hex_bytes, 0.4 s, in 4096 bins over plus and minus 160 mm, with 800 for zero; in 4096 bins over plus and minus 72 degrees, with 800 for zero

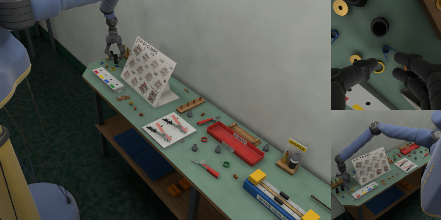R -323 1088 1930, 3 100 -9, 100 -4 -8, 24, tips 0 -24 176, 15 23 178, -15 23 178. Base. Camera 1163, 2 63 78, 100 -2 0

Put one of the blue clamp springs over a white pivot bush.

82E7FF9FA7F17F0781D6B800800800800800800800800800800800800
